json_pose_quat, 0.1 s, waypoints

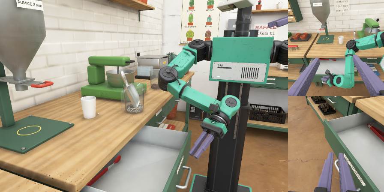R 525 -119 864, 69 -41 -59, -52 -85 -1, 12. L 383 82 1289, 7 -93 -35, -100 -8 3, 80. Camera 1154 -49 1246, -89 -37 -28, -38 92 0
{"right": {"position": [0.525, -0.119, 0.864], "rotation": [0.118, 0.859, -0.243, 0.436], "gripper": 0.012}, "left": {"position": [0.383, 0.082, 1.289], "rotation": [0.394, 0.611, -0.550, 0.411], "gripper": 0.080}}

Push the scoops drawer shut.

{"right": {"position": [0.523, -0.129, 0.823], "rotation": [0.131, 0.853, -0.245, 0.442]}, "left": {"position": [0.382, 0.081, 1.290], "rotation": [0.393, 0.610, -0.551, 0.412]}}
